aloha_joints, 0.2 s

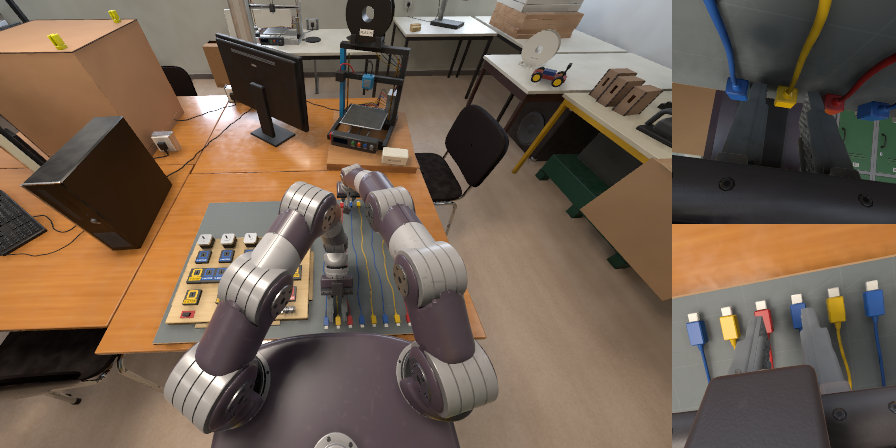R joints -12 56 28 37 -10 33 20, 693 -74 73, 45 0 -89, 0 -100 0, 28. L joints -30 59 7 98 -154 -63 8, 238 -16 31, -76 0 -65, 0 -100 0, 28. Torso joints 621. Base. Camera 19 -3 760, 62 -2 -79, -3 -100 0
[-0.532, 1.034, 0.120, 1.716, -2.692, -1.105, 0.147, 0.30, -0.214, 0.977, 0.492, 0.648, -0.181, 0.569, 0.343, 0.30, 0.621, 0.000, 0.000, 0.000]

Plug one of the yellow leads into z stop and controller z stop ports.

[-0.531, 1.036, 0.118, 1.712, -2.694, -1.110, 0.149, 0.00, -0.213, 0.977, 0.492, 0.648, -0.181, 0.569, 0.343, 0.30, 0.621, 0.000, 0.000, 0.000]
